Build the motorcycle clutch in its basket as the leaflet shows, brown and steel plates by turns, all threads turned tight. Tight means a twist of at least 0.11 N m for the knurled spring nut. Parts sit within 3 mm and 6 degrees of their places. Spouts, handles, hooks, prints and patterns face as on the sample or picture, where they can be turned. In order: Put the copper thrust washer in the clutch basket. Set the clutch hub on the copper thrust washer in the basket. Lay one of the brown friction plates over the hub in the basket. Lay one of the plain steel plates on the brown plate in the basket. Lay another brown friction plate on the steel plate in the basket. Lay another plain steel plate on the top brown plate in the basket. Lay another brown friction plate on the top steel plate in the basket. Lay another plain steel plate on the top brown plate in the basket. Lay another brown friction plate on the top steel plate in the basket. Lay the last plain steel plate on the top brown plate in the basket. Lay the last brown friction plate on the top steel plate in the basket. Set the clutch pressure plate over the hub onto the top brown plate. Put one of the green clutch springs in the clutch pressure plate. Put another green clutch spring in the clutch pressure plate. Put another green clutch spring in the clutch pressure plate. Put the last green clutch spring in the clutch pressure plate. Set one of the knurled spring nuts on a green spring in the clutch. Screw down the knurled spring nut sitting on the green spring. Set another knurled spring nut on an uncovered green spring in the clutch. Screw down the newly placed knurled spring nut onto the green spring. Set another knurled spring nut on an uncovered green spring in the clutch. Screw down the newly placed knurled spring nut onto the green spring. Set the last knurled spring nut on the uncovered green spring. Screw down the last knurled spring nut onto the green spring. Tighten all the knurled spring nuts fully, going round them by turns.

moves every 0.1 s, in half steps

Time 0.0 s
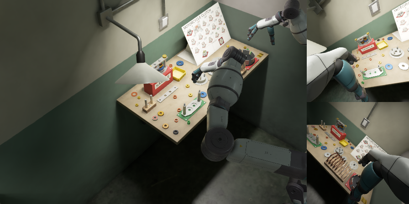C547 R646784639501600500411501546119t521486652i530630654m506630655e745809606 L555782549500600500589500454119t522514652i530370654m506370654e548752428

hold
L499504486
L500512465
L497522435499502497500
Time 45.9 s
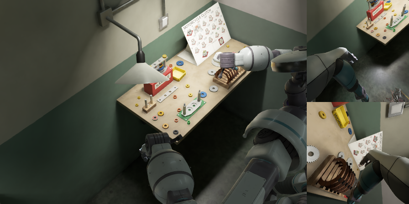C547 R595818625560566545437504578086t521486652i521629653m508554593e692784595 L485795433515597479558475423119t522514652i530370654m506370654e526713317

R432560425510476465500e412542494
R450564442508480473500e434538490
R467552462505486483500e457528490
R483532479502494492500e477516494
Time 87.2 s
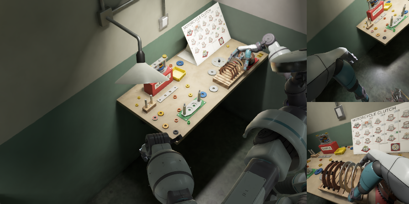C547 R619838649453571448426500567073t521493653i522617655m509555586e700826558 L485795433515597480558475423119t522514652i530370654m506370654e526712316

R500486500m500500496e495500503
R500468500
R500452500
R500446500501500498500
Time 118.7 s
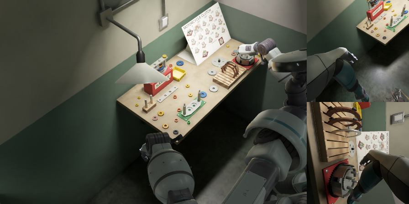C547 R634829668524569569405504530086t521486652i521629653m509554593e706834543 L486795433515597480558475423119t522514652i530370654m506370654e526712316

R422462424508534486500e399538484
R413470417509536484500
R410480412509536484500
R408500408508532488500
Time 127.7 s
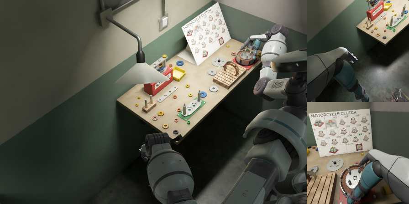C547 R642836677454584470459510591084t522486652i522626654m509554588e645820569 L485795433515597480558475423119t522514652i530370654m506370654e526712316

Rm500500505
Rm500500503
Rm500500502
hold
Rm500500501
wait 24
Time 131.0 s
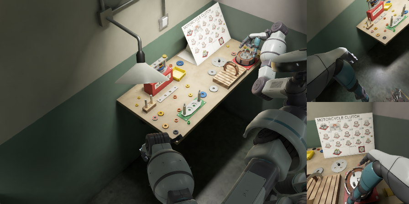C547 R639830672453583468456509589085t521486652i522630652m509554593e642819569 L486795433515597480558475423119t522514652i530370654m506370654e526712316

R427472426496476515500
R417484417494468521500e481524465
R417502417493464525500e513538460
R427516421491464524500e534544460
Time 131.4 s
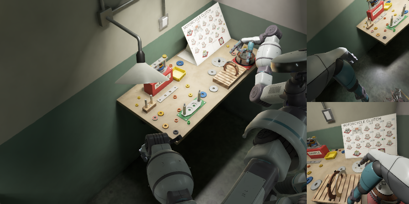C547 R621827655451575455436504576085t521486652i522630652m509554593e638824562 L485795433515597480558475423119t522514652i530370654m506370654e526713316

R446524441493472519500e536536467
R465528463494482513500e532526476
R482518482e518514486
hold
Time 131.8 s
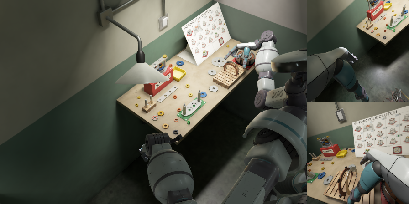C547 R615831647452570447427501569085t521486652i522630652m509554593e645830556 L485795433515597480558475423119t522514652i530370654m506370654e526713316

R498502499
hold
hold
hold
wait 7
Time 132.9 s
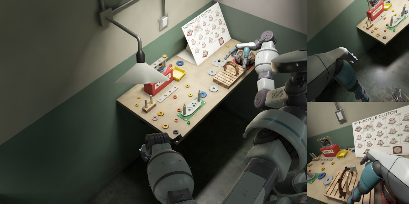C547 R615831647451569447427501569085t521486652i522630652m509554593e645830556 L485795433515597480558475423119t522514652i530370654m506370654e526713316

R492510492502498499500e516510488
R484518483e531522478
R485524481e537526473
R486522482e536522475
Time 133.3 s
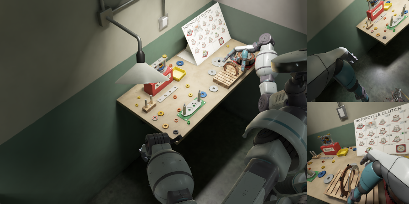C547 R612836644452571447427501568085t521486652i522630652m509554593e650834552 L485795433515597480558475423119t522514652i530370654m506370654e526713316

R486520484e529516479
R487518488e520514481
R493512494
R499504498
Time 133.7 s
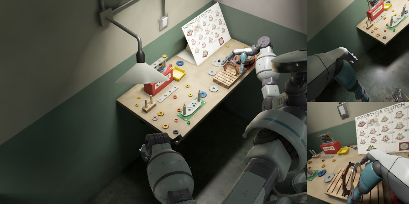C547 R610838642452570448427501568085t521486652i522630652m509554593e655837549 L485795433515597480558475423119t522514652i530370654m506370654e526713316

hold
hold
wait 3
Rt500503501i500490502
Rt500504501i500488502
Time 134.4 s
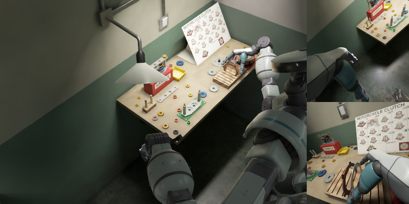C547 R610838642452570448427501568081t521488652i522624654m509554593e654837549 L485795433515597480558475423119t522514652i530370654m506370654e526713316

Rt500504501i500489502
Rt500504501i500493501
Rt500506500i500494500
Rt500501500i500499500
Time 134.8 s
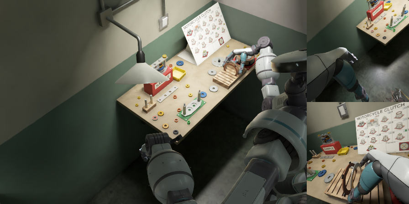C547 R610838642452570448427501568073t521492653i522616654m509554593e654837549 L485795433515597480558475423119t522514652i530370654m506370654e526713316

Rt500505501i500497500m500500499
Rt500505502i500495501m500499496
Rt500508502i500493501
Rt500507501m500500496
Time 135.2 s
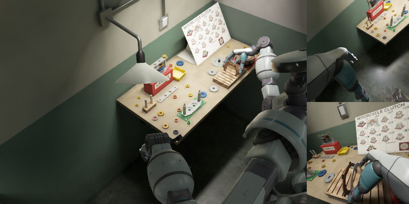C547 R610838642452570448427501568072t521493654i521616655m509554589e654837549 L485795433515597480558475423119t522514652i530370654m506370654e526713316

Rm500500496
Rm500500496
Rm500500496
R500492500e510500501
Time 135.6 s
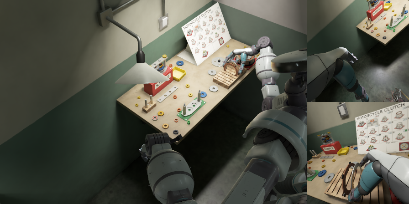C547 R610838642452570448427501568072t521493653i521616655m509554584e654837549 L485795433515597480558475423119t522514652i530370654m506370654e526713316

R500476500m500501497e527498506
R502458501e544496512
R502448501e557494518
R505446504507498496500e573490522
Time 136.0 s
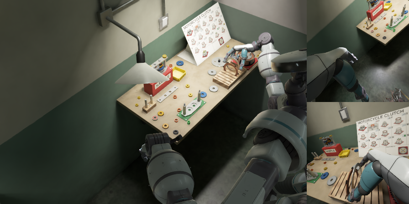C547 R610829642453571448427501568072t521493653i521616655m509555582e663836551 L485795433515597480558475423119t522514652i530370654m506370654e526713316

R509450511522494489500e590482527
R516462517533490484500e590478527
R519476520541488480500e569480521
R521488522546486478500
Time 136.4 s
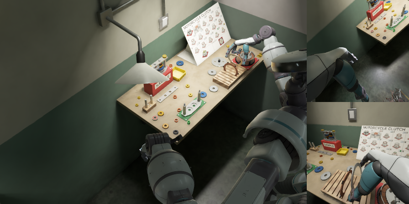C547 R614823646467588466421494561072t521493653i521616655m509555582e681832557 L486795433515597480558475423119t522514652i530370654m506370654e526713316

R521492522546486476500
R521496521546486476500
R521496521546486478500
R521498521546488478500
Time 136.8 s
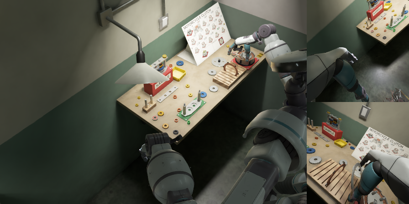C547 R619823652487599496413490549072t521493653i521616655m509555582e691829558 L485795433515597480558475423119t522514652i530370654m506370654e526713316

R521498521546488478500e541496489
R523500521546486476500e539498486
R523502521546486476500
R526506524546486476500
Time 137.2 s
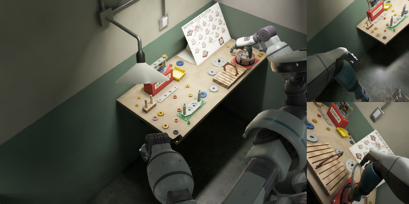C547 R625823659503595530407492537072t521493653i521616655m509555582e700828556 L485795433515597480558475423119t522514652i530370654m506370654e526712316

R529508529546486476500
R536514535546486478500
R545520546543488479500
R547524548538490482500e539500473
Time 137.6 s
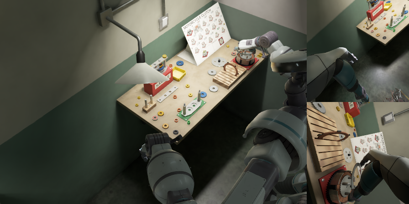C547 R634826669514579560403498525072t521493653i521616655m509555582e711827551 L485795433515597480558475423119t522514652i530370654m506370654e526712316

R541522540529492485500e526500480
R526516526517496490500
R511506511
hold
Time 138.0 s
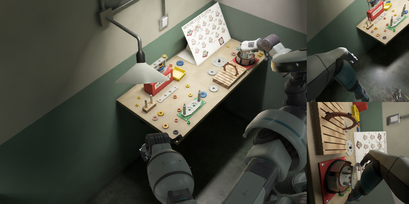C547 R638828674516571568403501522072t521493653i521616655m509555582e715827548 L485795433515597480558475423119t522514652i530370654m506370654e526712316

R500500500
hold
hold
hold
hold
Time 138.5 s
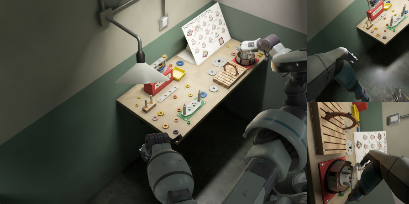C547 R638828674516571568403501522072t521493653i521616655m509555582e715827548 L485795433515597480558475423119t522514652i530370654m506370654e526712316

hold
hold
R501516498502498501500
R501530496504498501500
R501534498
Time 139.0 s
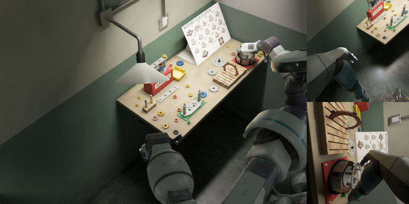C547 R639832673515570569402500522072t521493653i521616655m509555582e716828546 L485795433515597480558475423119t522514652i530370654m506370654e526713316

R498528499
R498524499
R500520500t499505501i501493501
R500510500
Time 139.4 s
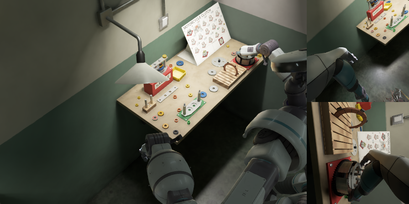C547 R638837674515570570402500522072t521493653i522616655m509555582e715829544 L485795433515597480558475423119t522514652i530370654m506370654e526712316

hold
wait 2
Rt500503501i500497501
Rt501500500i499500500
Rt500499500i500501500
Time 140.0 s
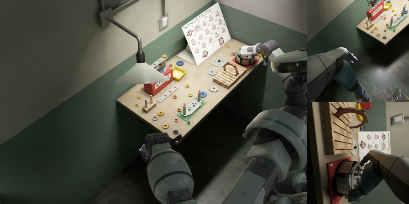C547 R638837674515570570402500522073t520492653i522617655m509555582e715829544 L485795433515597480558475423119t522514652i530370654m506370654e526712316

hold
Rt500499500i501501500
Rt500499500i500501500
Rt500495499i500505500m500500501
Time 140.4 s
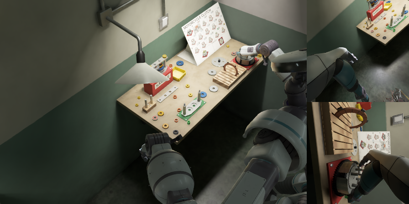C547 R638837674515570570402500522075t521491653i522618655m509555582e715829544 L485795433515597480558475423119t522514652i530370654m506370654e526712316

Rt500495499i500511499m500499505
Ri500510498m500500507
Rt501499500m500500507
Rm500500506
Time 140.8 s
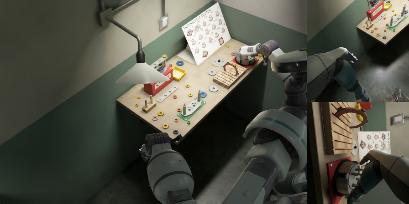C547 R638837674515570570402500522085t521486652i522629653m509554589e715829544 L485795433515597480558475423119t522514652i530370654m506370654e526712316

Rm500500504
hold
hold
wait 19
R500486500
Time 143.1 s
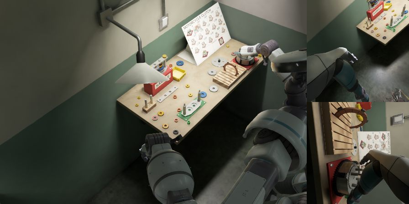C547 R638837674515570570402500522085t522486652i522629653m509554592e715829544 L485795433515597480558475423119t522514652i530370654m506370654e526712316

R497472497500502500500e494500507
R477460477504512495500e469514500
R455460454505522489500e440530491
R438458441508530486500e418538489
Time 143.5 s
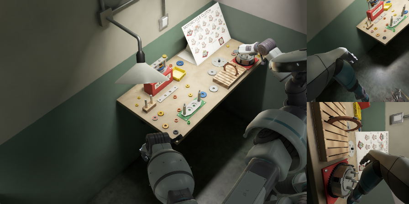C547 R634830669523568569404503529086t522486652i522629653m509554592e709832544 L486795433515597480558475423119t522514652i530370654m506370654e526712316

R432462433509534484500e404540488
R425470427509536484500
R420480422508536486500
R416498414508532486500
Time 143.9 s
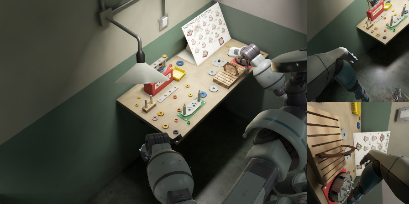C547 R620823654547560564416510553086t522486652i522629653m509554592e688840541 L485795433515597480558475423119t522514652i530370654m506370654e526713317

R413514411508528488500
R416526414505520491500
R425532421504512493500
R444528441501508496500
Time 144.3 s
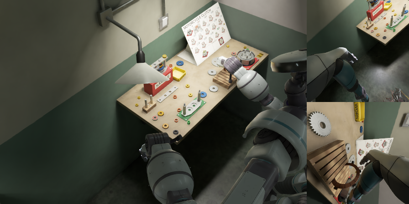C547 R603827635560554559425513565086t522486652i522629653m509554592e671845532 L485795433515597480558475423119t522514652i530370654m506370654e526713317

R465522461501504498500
R483510481
R495506495
hold
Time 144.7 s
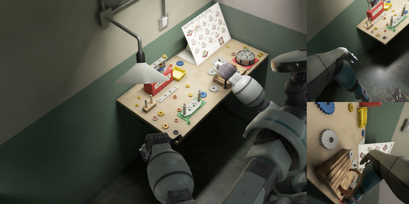C547 R599830630562553558427513567086t522486652i522629653m509554592e668847529 L485795433515597480558475423119t522514652i530370654m506370654e526712316

hold
hold
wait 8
R508508508501502498500
R516516517501502496500
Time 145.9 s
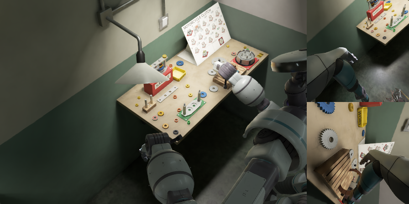C547 R599831631563553558427513567086t522486652i522629653m509554592e668846529 L485795433515597480558475423119t522514652i530370654m506370654e526712316

R520520518
R520518518
R518514518
R517512515
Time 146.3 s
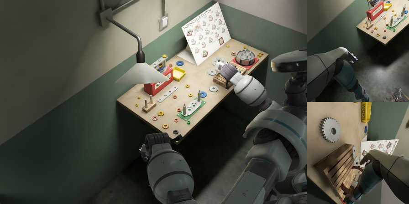C547 R603834635563552557427514567086t522486652i522629653m509554592e672846529 L485795433515597480558475423119t522514652i530370654m506370654e526712316

hold
hold
R500500500
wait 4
Rt500507502i500491502
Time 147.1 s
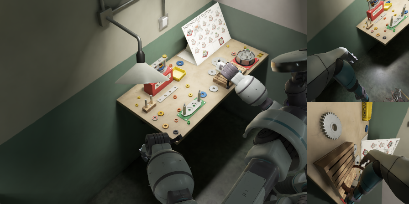C547 R605835636563552558427514567086t522486652i522629653m509554592e673846529 L485795433515597480558475423119t522514652i530370654m506370654e526712316

Rt500510502i500489502
Ri500490501
Rt500502501i500497501
Rt500504501i500495501m500500498
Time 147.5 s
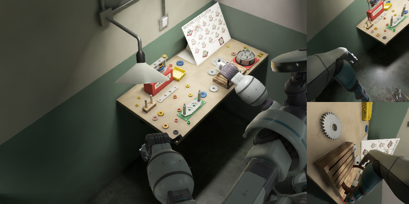C547 R605835636563552558427514567078t522491653i522623654m509554592e673846529 L485795433515597480558475423119t522514652i530370654m506370654e526712316

Ri500494502m500500496
Rt500506501
Rm500500496
Rm500500496
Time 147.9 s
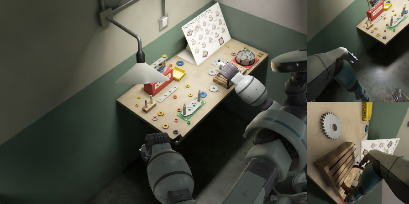C547 R605835636563552558427514567077t522491653i522622655m509554588e673846529 L485795433515597480558475423119t522514652i530370654m506370654e526712316

hold
hold
R500484500
R500464500
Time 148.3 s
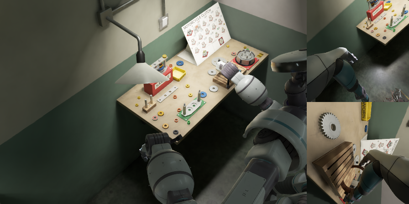C547 R605833636563552558427514567077t522491653i522622655m509554585e673846530 L485795433515597480558475423119t522514652i530370654m506370654e526712316

R500450500
R501446502498502501500
R514454516490506514500
R528468533482510526500
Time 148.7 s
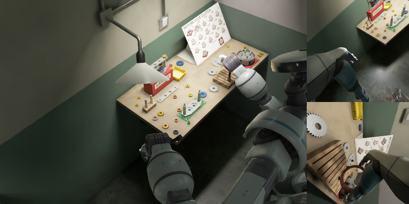C547 R607823638561559553428512569077t522491653i522622655m509554585e669845534 L485795433515597480558475423119t522514652i530370654m506370654e526712316

R538484542476514535500
R543496547473516538500
R546500550472516540500
R546502550474516541500
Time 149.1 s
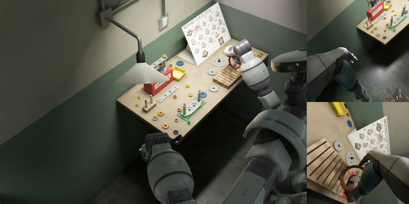C547 R615823647545583532434507575077t522491653i522622655m509554585e661842539 L485795433515597480558475423119t522514652i530370654m506370654e526712316

R546504550474516541500
R547504548473516538500
R548504551473516538500
R548506551472516540500
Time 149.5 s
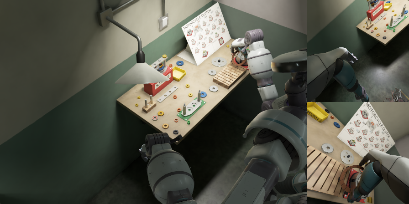C547 R624825657521597509442505581077t522491653i522622655m509554585e654838546 L485795433515597480558475423119t522514652i530370654m506370654e526712316

R548506551474516541500
R549506549475516539500
R549508549473516538500e480464550
R549508549472516540500e481462553
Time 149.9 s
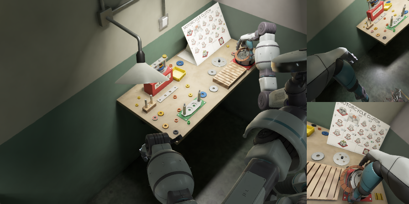C547 R633827667490599488450506586077t522491653i522622655m509554585e650831556 L485795433515597480558475423119t522514652i530370654m506370654e526712316

R549510549472516540500
R549510547475516537500
R539508538479514529500
R530506527485510523500
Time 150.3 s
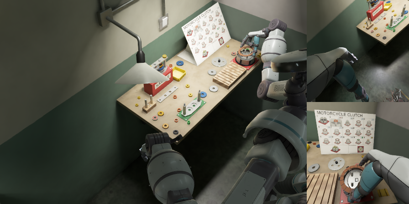C547 R641829675464589473457510590077t522491653i522622655m509554585e650823568 L486795433515597480558475423119t522514652i530370654m506370654e526712316

R515502514492506512500
hold
hold
hold
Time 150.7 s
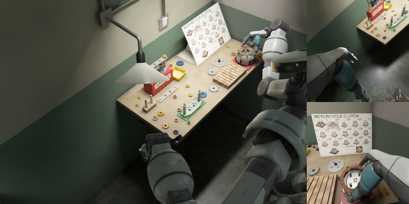C547 R642829676460587471459511590077t522491653i522622655m509554585e650821570 L485795433515597480558475423119t522514652i530370654m506370654e526713316

hold
hold
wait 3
R501514504499500504500
R500528506499500510500
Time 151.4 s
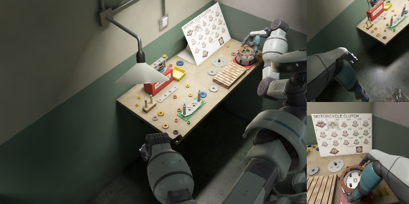C547 R642830677459587471459510590077t522491653i522622655m509554585e650821570 L485795433515597480558475423119t522514652i530370654m506370654e526713316

R501532504
R499526502
R500520500
R501516498
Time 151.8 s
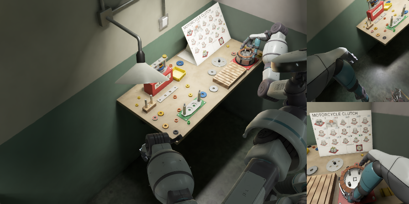C547 R642835677456585471458509590077t522491653i522622655m509554585e651822568 L485795433515597480558475423119t522514652i530370654m506370654e526713316

hold
hold
hold
Rt500503501i500497501
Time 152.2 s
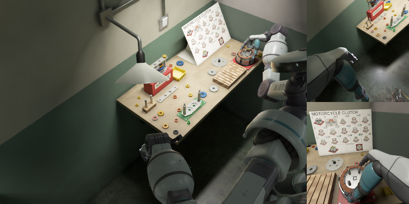C547 R642837677456585471458509590077t522491653i522622655m509554585e651823568 L485795433515597480558475423119t522514652i530370654m506370654e526713316

R500500500t500499500i500499500
Ri500501500
hold
Rt501500500i500502500
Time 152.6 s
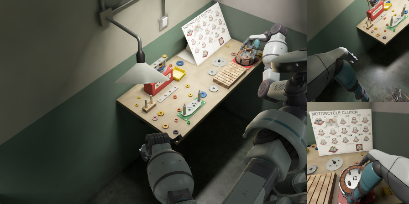C547 R642837677456585471458509590079t521489653i522624654m509554585e651823568 L485795433515597480558475423119t522514652i530370654m506370654e526713316

Rt500499500
Rt500496499i500504499
Ri500505498m500500504
Rm500500506
